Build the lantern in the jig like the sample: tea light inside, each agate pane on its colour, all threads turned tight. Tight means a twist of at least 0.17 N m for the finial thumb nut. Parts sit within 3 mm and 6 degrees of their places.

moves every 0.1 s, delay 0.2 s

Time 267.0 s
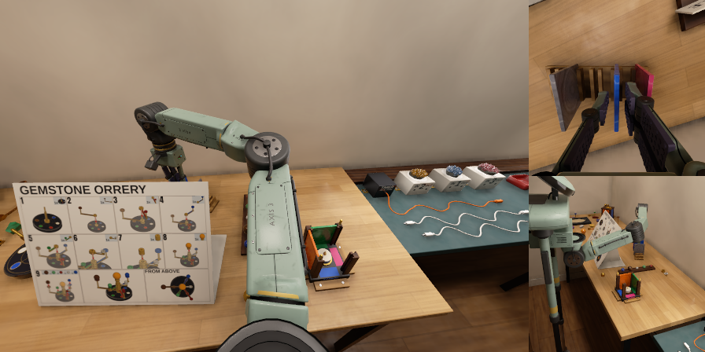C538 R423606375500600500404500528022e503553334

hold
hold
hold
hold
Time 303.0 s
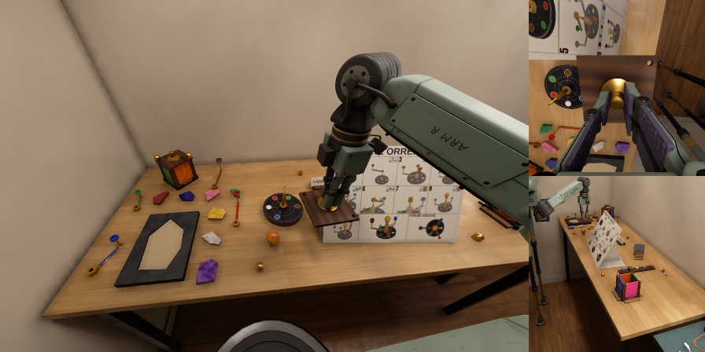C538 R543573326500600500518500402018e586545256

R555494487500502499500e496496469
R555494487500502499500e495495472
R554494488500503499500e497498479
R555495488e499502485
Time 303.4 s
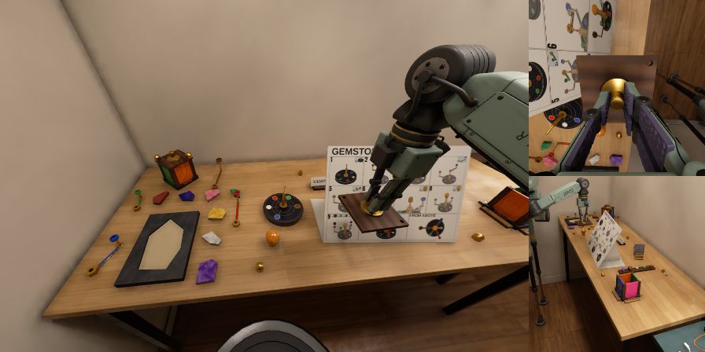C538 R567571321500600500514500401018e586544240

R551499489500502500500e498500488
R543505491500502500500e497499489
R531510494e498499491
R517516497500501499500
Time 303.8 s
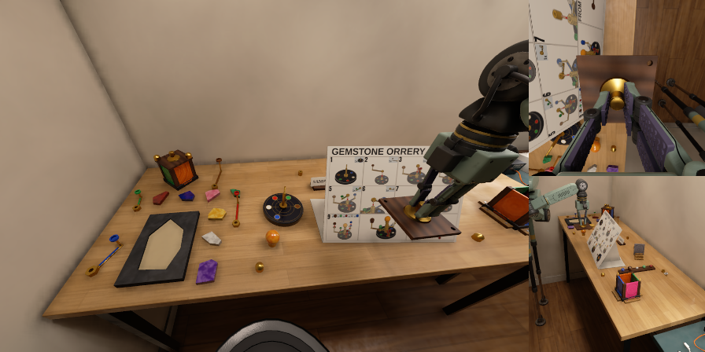C538 R586570316499600500512500401018e585544233

R507516499
R502513500
R500507500
hold
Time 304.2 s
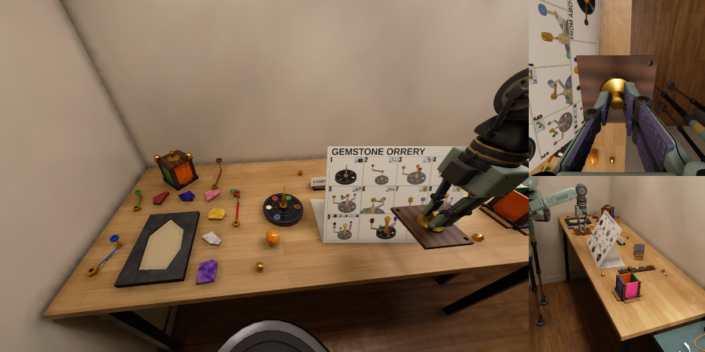C538 R595576314500600500510500401018e585546230

hold
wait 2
B500497500
B501493500
B501489500
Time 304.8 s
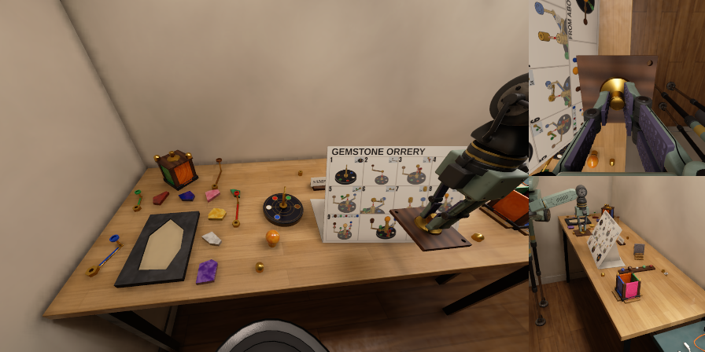C538 R595578314500600500510500400018e585547230

B502486500
B502484500
B502480500
B502477500
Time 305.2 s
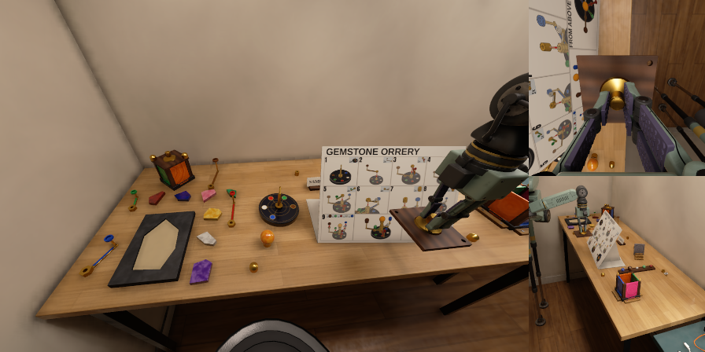C538 R595578314500600500510500400018e584547230

B503473500
B504471500
B504469500
B504466500
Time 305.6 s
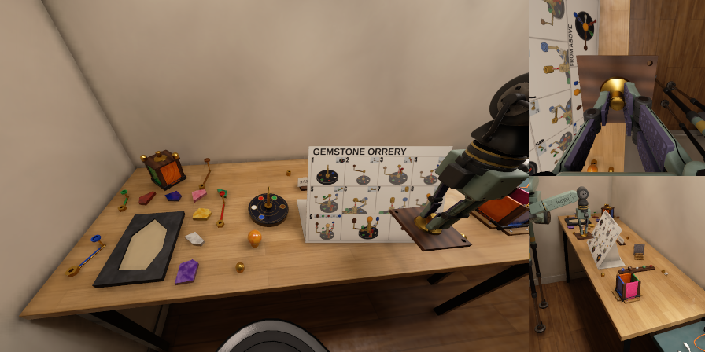C538 R595578314500600500510500400018e583547230

B504464500
B504462500
B504460500
B505459500
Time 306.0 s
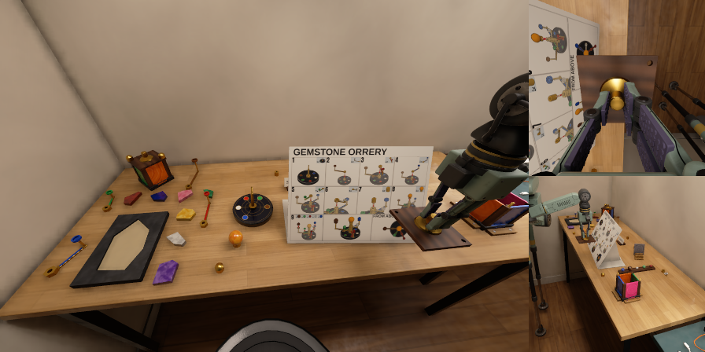C538 R595578314500600500510500400018e583547230

B505457500
B505456500
B505455500
B505455500
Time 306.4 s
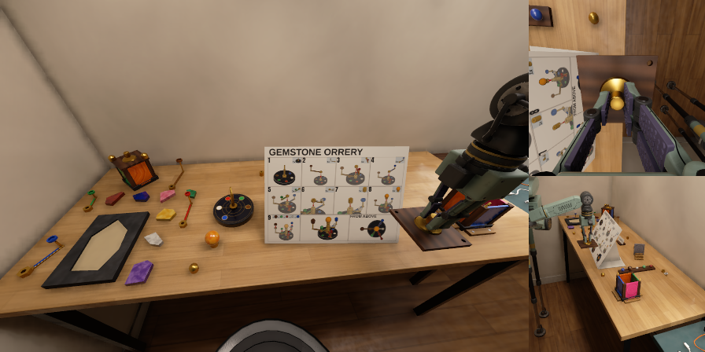C538 R595578314500600500510500400018e585547230

B505455500
B505455500
B505453500
B505454500
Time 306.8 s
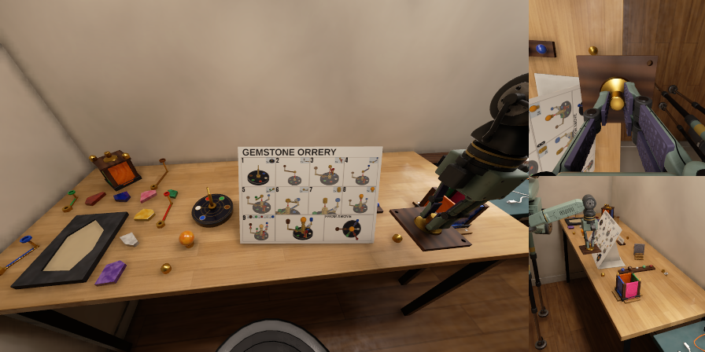C538 R595578314500600500510500400018e583547230

B505456500
B505457500
B505457500
B505459500
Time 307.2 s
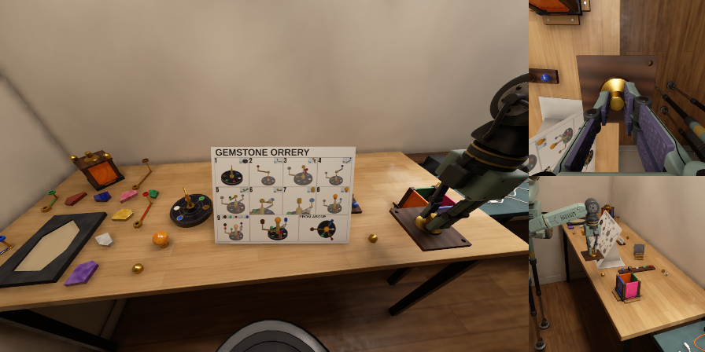C538 R595578314500600500510500400018e583547230

B505460500
B504464500
B504465500
B503468500
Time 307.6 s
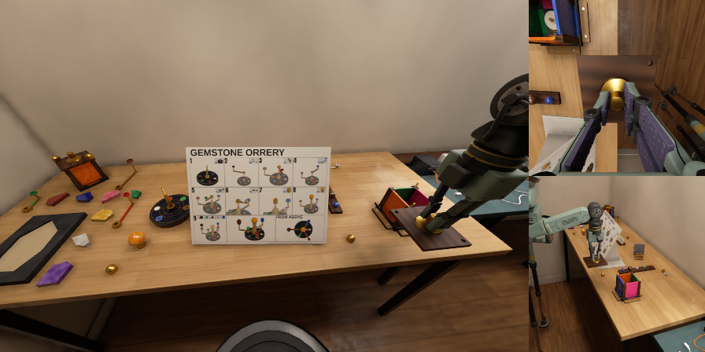C538 R595578314500600500510500400018e583547229

B503469500
B503473500
B503476500
B503479500
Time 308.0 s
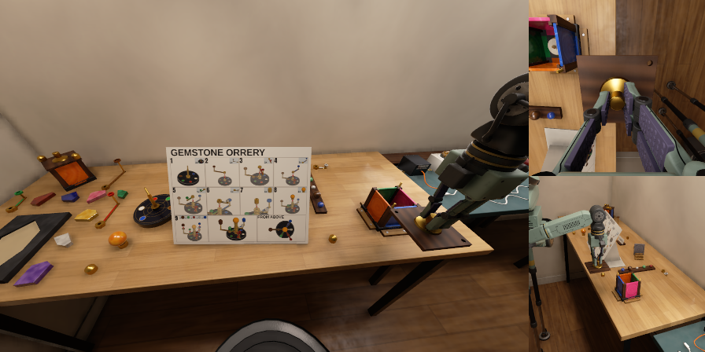C538 R595578314500600500510500400018e583547230

B502482500
B502485500
B501489500
B501492500
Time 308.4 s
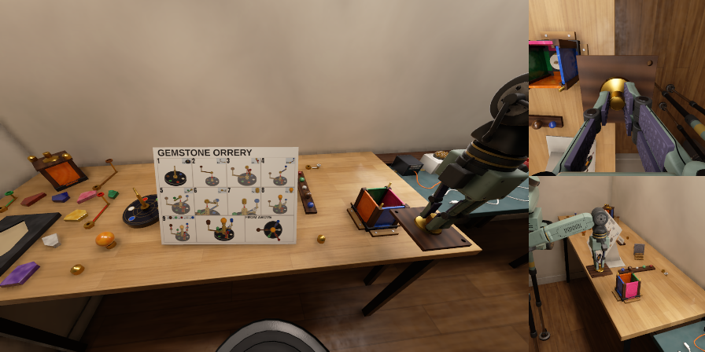C538 R595578314500600500510500400018e584547230

B500495500
hold
hold
hold
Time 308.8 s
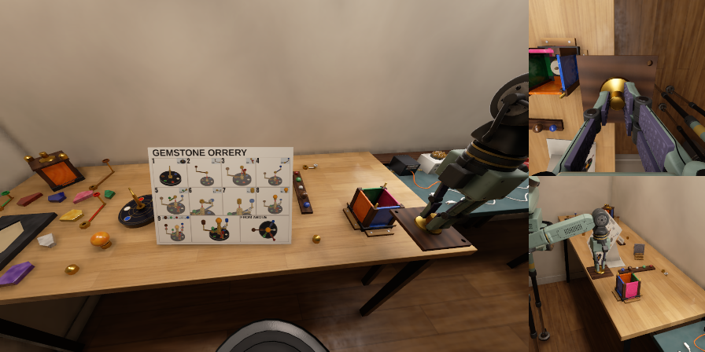C538 R595578314500600500510500400018e585547230

hold
hold
R500500506500493500500
R500500512500486500500
R500502520500478500500
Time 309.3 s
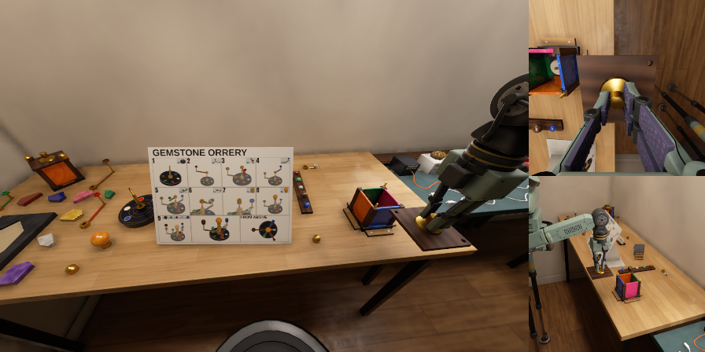C538 R595578314500600500510500400018e585547230

R499502525500472500500e503499523
R499502529500468500500e501495525
R499502529500466499500e501497526
R500502529501466499500
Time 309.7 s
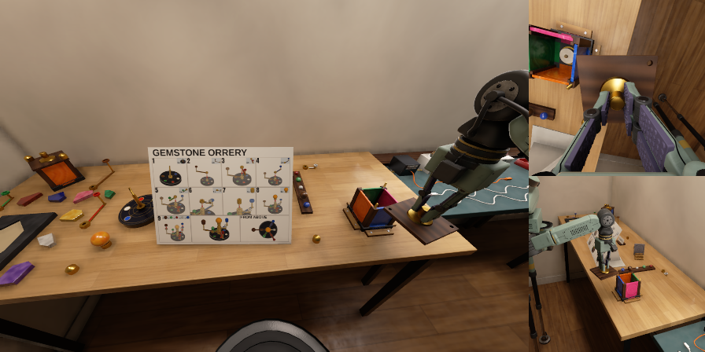C538 R595578320500600500534500406018e587548237

R500502530501466500500
R500502529500467500500
R499503528500467500500
R499502528500467500500e496496525
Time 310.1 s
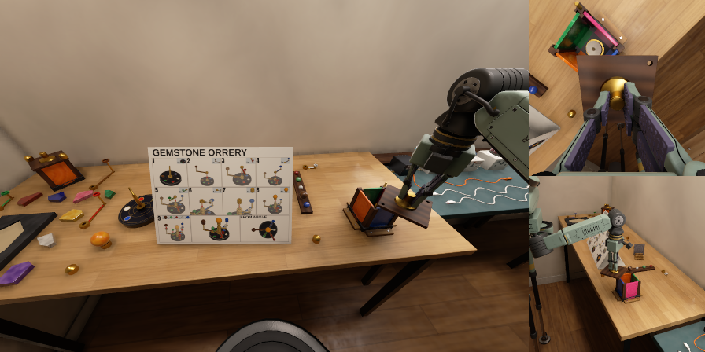C538 R595579333500600500575500433018e588549250

R500502528501468500500e494493524
R500501525501472499500
R499503520501477499500
R499506514500483500500
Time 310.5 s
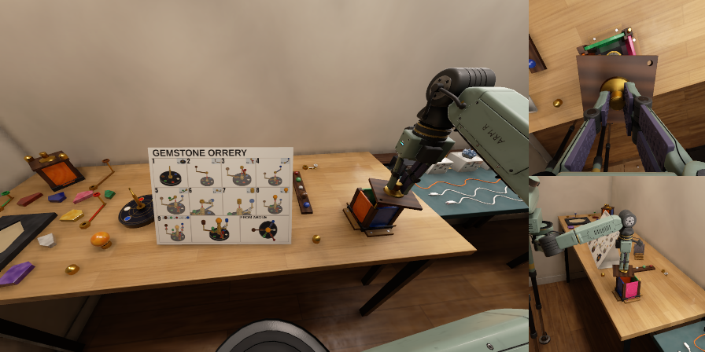C538 R595581345500600499597500477018e586548262

R500510508500489500500
R500510504
R500507502
R500503500
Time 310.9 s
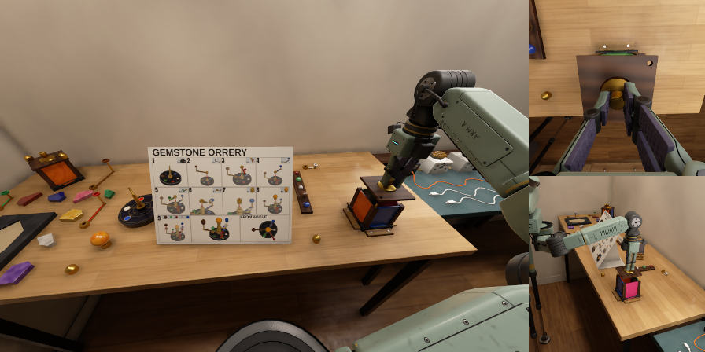C538 R595583353500600500600500507018e586550268

hold
hold
hold
R500501500
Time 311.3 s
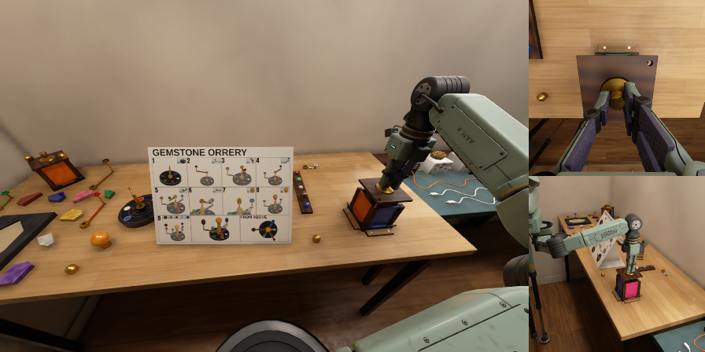C538 R595585353500600500600500510018e586551268

R500503500
R500505500
R500505500
R500505500
R500505500
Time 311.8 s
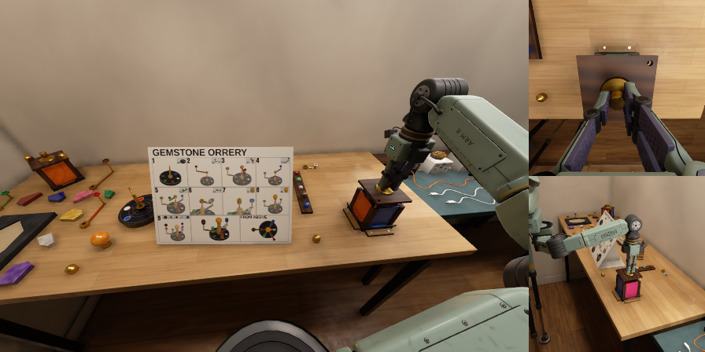C538 R595586354500600500600500509018e587552268

R500505500
R500505500
R500505500
R500505500
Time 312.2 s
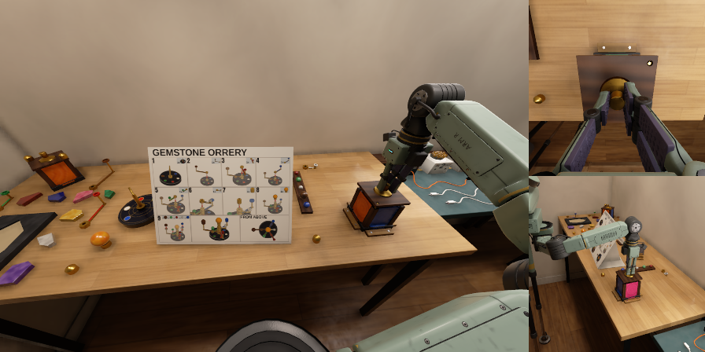C538 R595589354500600500600500509018e587553267

R500505500
R500505500
R500503500
hold
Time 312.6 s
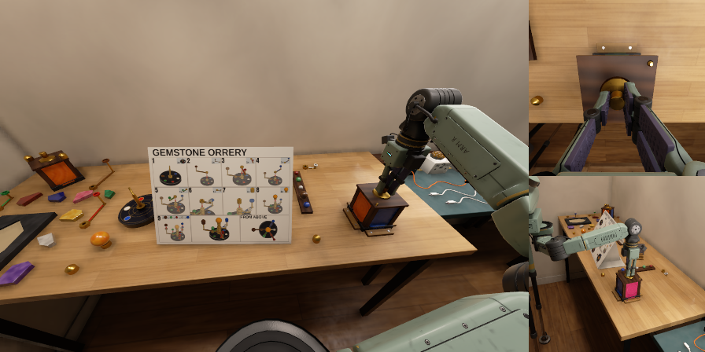C538 R595591354500600500600500509018e587554267

R500501500
hold
hold
R500501500500500500523
hold
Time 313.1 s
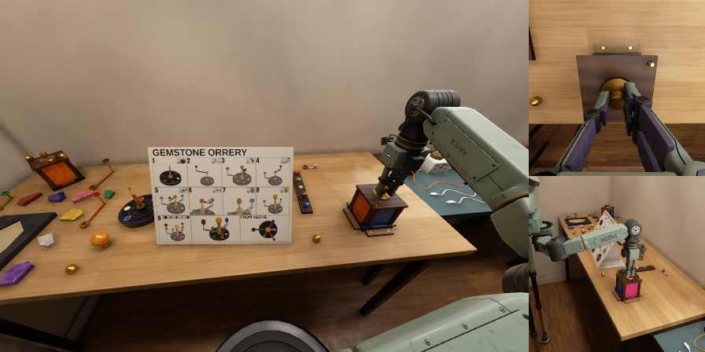C538 R595592354500600500600500510018e588555267

hold
hold
hold
hold
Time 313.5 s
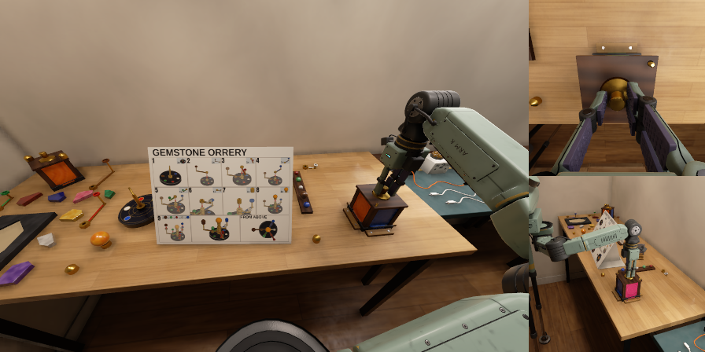C538 R595592354500600500600500510030e588555267

R500497500
R499487500
R497476499
R492464496
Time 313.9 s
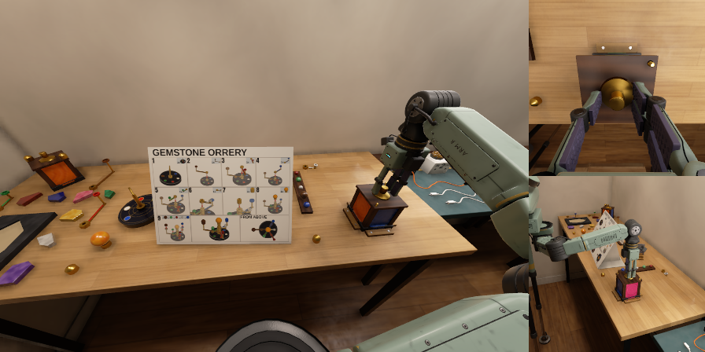C538 R595592354500600500600500510042e588554267

R483466492500501500500
R469485486
R460505482500502500500
R457517481500503501500
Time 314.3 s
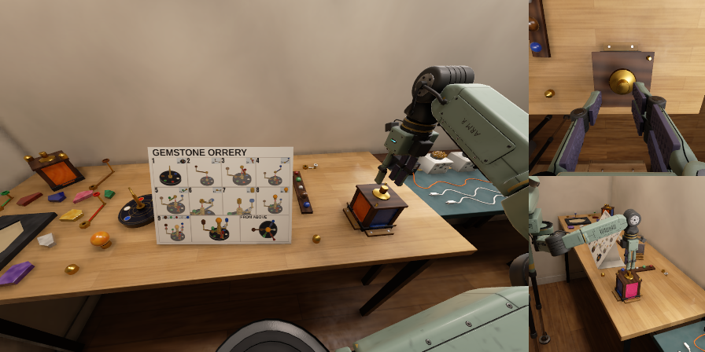C538 R591579352500600500600500509042e585548267

R457522482500503501500
R457525482499502501500
R456525481499502501500
R456524481500502501500
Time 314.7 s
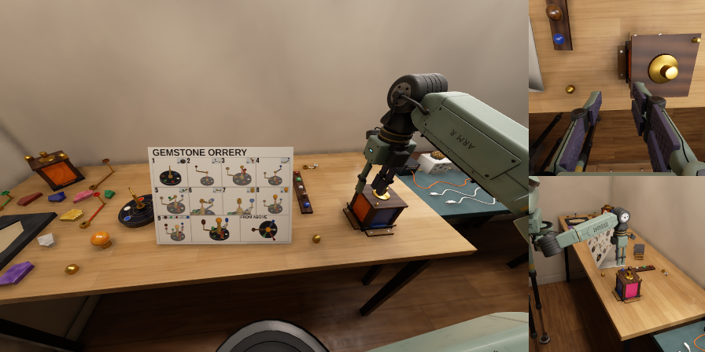C538 R576583345501600501600499506042e587549258

R458524481500502501500
R459526482500502501500
R465527485500502501500
R475529489499502501500
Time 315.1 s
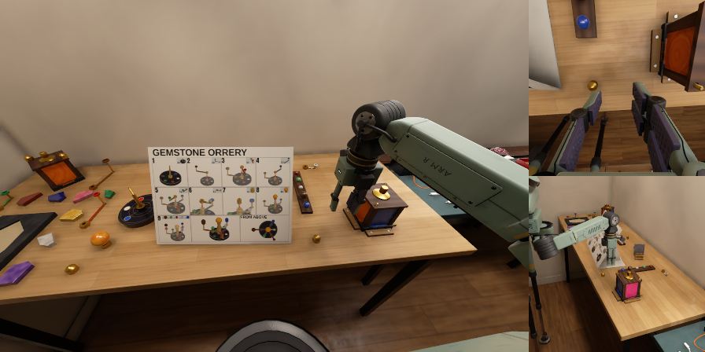C538 R555595336501600500600499503042e588551254

R484528493
R492523497
R497517499
R499512500
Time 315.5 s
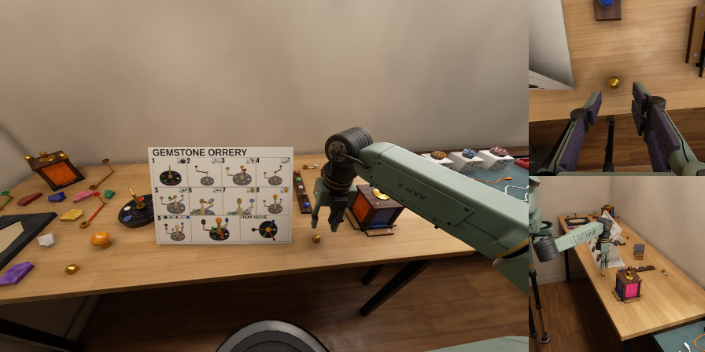C538 R544605331501600500600499500042e589553254

R500507500
R500503500
hold
hold
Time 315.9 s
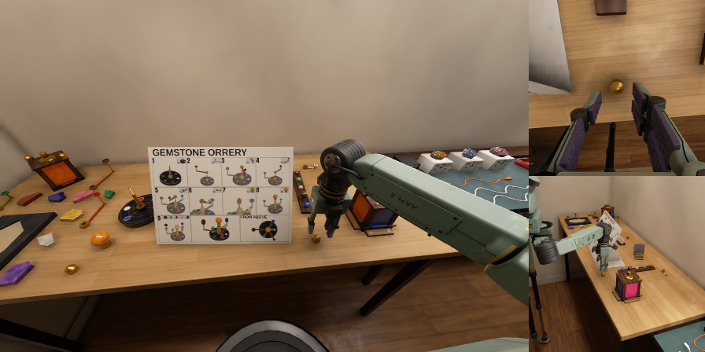C538 R543612331500600500600500500042e590556254

R500510500
R500520500
R500523500
R500519500501500500500
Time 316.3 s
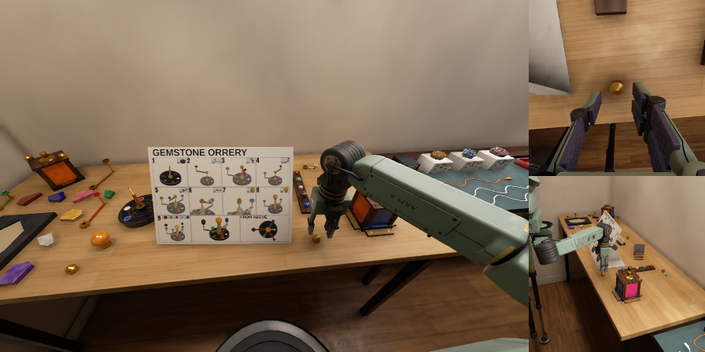C538 R543614331500600500600500500042e590557254

R500514500
R500509500
R500504500
R500501500
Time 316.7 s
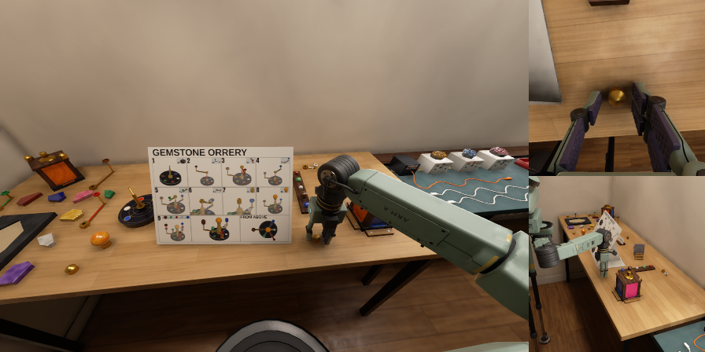C538 R543622331500600500600500500042e591560254

hold
hold
R500500500500500500476
hold
hold
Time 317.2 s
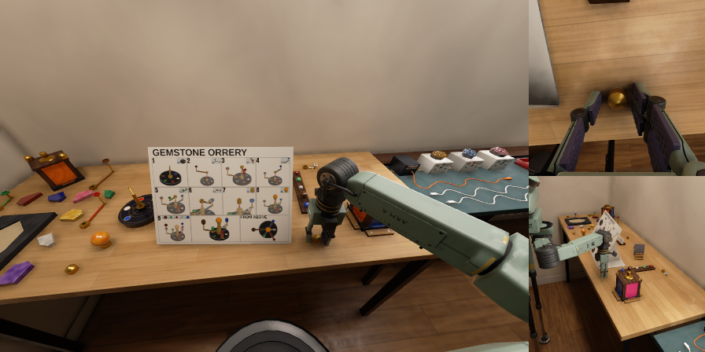C538 R543623331500600500600500500042e591561254

hold
hold
hold
hold
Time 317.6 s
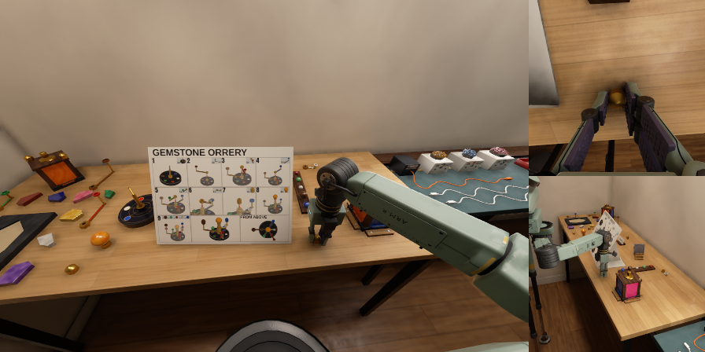C538 R543623331500600500600500500022e591561254

R500500500500500500493
R500494500500500500504e500501501
R500484500
R503472501500499500500
R507461504500498500500
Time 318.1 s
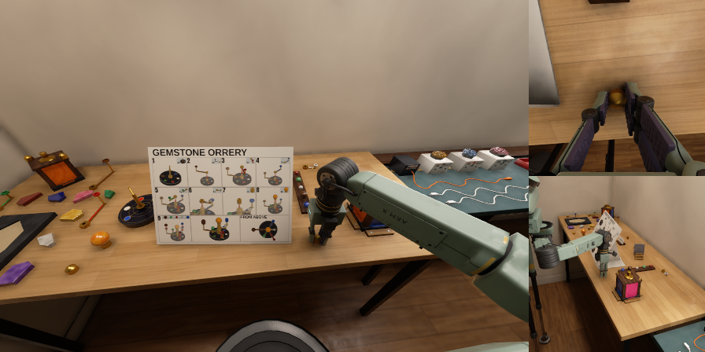C538 R543622331500600500600500500022e591561254

R514455508500495500500
R523456513499491500500
R531462518499487500500
R537470521500484500500
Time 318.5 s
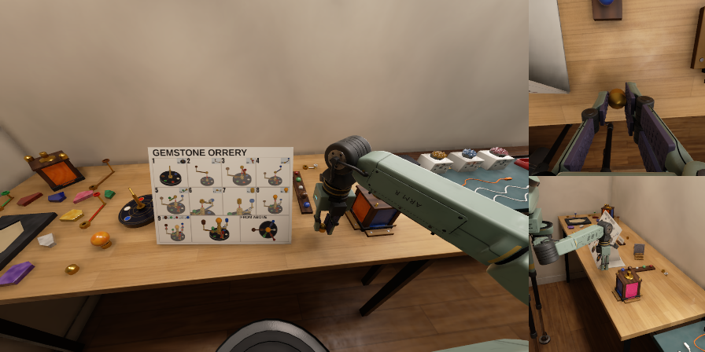C538 R546607333500600501600500504022e590555254

R541476523500483499500
R542479524500483499500
R542480524500483499500
R543480524501483499500e493486515
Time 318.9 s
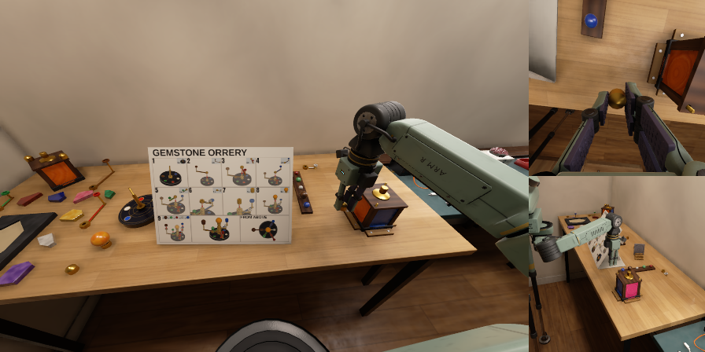C538 R561593341499600500597501525022e589553258

R544479524501483499500e491483517
R543479524501483499500
R542480524500483499500
R543480525500483499500
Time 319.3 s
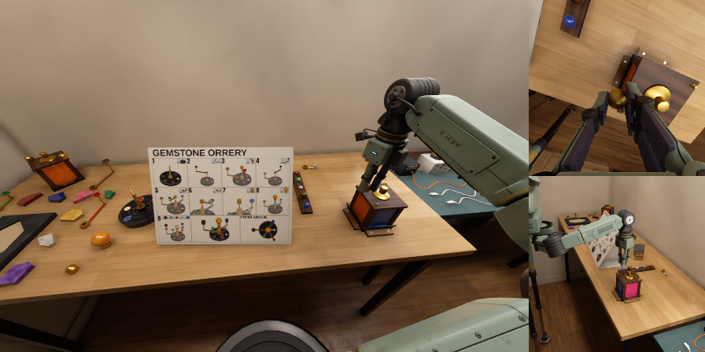C538 R579584351499600500587501549022e586550265

R539483522501484498500
R534488519501486498500
R526496515501490498500
R515508510500494499500
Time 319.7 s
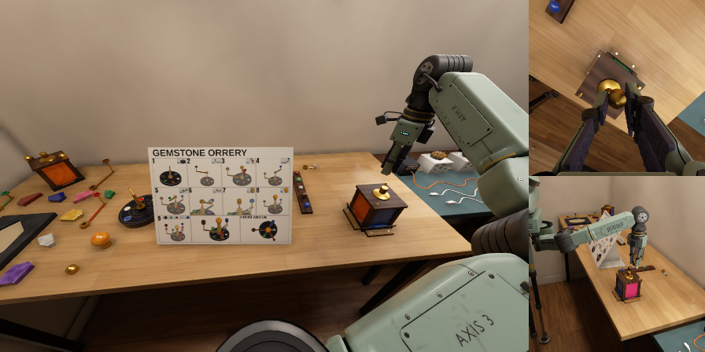C538 R595577360498600499575502567022e581547279

R507513505500497499500
R503511502
R501506500
hold
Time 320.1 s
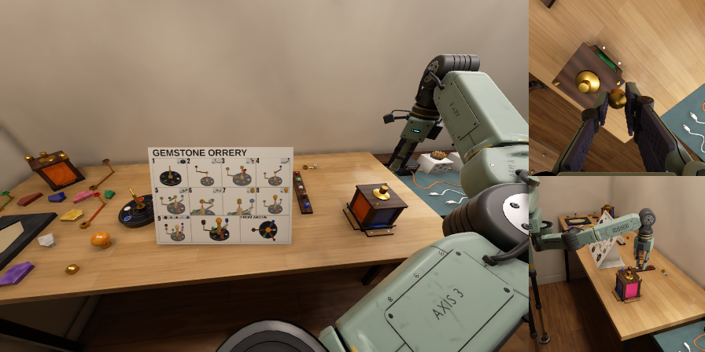C538 R604578365500600500565500576022e579548285

hold
hold
R500509500
R500518500
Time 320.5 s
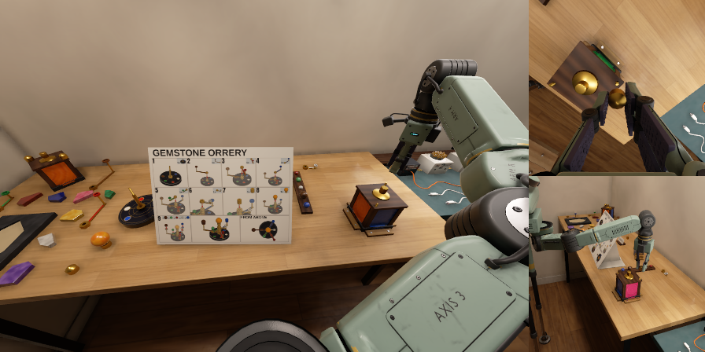C538 R605579366500600500565500576022e579549285

R500523500
R499521500
R500518500
R500513500
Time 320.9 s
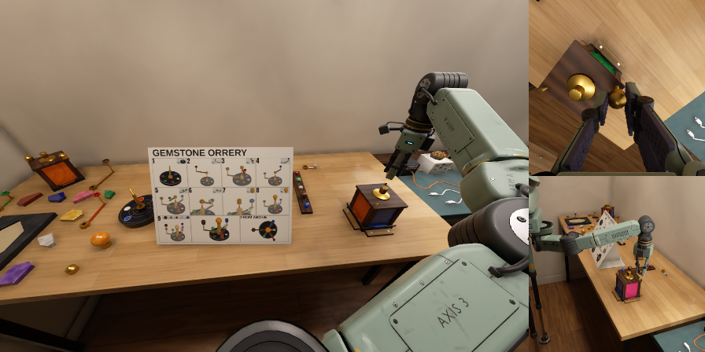C538 R604587366500600500565500576022e581552283

R500509500
R500507500
R500505500
R500504500
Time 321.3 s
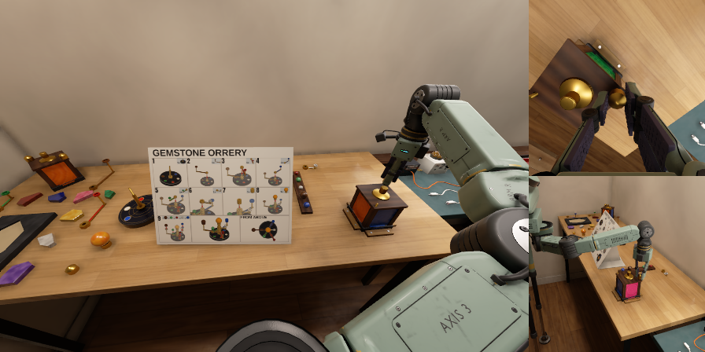C538 R605592366500600500565500576022e583555281

R500502500
R500501500
hold
hold
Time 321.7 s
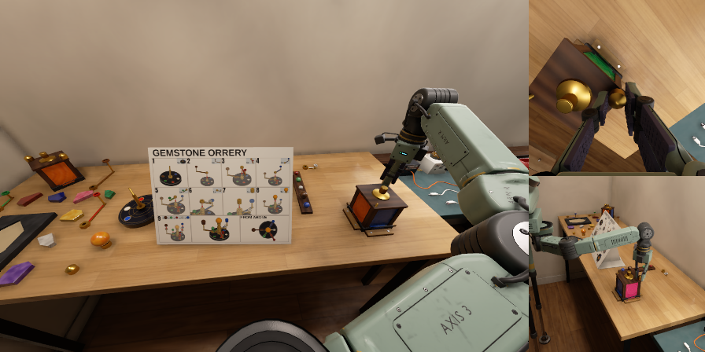C538 R605593366500600500565500576022e584556281

R500500500500511500507
R500500500500524500500
R500500500500538500500
R500500500500546500500
R500500500500552500500
